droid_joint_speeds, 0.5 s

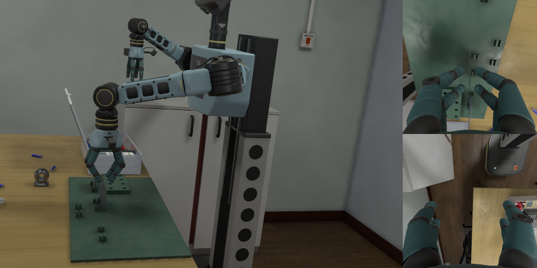R joints 112 109 -83 130 -77 116 114, 272 -419 272, 0 0 -100, 0 100 0, 112, tips 19 -66 131, 19 66 131, -19 66 131, -19 -66 131. L joints 106 69 -120 92 -85 75 25, 476 403 99, -1 0 -100, 100 7 -1, 17, tips 19 16 131, 19 -17 131, -19 -16 131, -19 16 131. Torso joints 638. Base. Camera 623 1634 525, -31 -92 -23, -95 29 10

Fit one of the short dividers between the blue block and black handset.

[0.00, 0.00, 0.00, 0.00, 0.00, 0.00, 0.00, 0.00, 0.000, 0.000, 0.000, 0.000, 0.000, 0.000, 0.000, 0.000, 0.000, 0.000, 0.000, 0.000, 0.00, -0.01, 0.00, 0.00, 0.00, 0.00, 0.01, 0.85, 0.000, 0.000, 0.000, 0.000, 0.000, 0.000, 0.000, 0.000, 0.000, 0.000, 0.000, 0.000, 0.000, 0.000, 0.000, 0.000]
